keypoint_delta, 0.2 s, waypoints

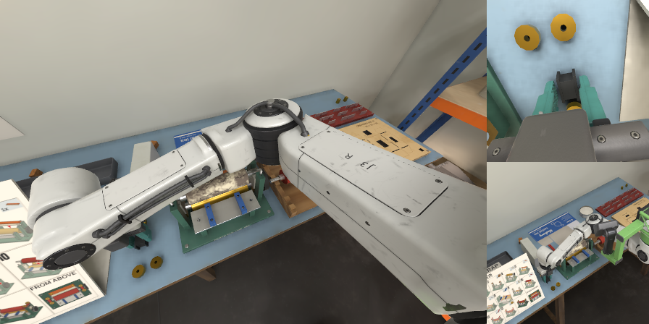R -273 453 121, 0 100 0, -92 0 -39, 32. Base. Head -25 50. Camera 479, 0 76 64, 100 0 0

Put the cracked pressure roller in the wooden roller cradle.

R499486500502500500502501501 B500501500
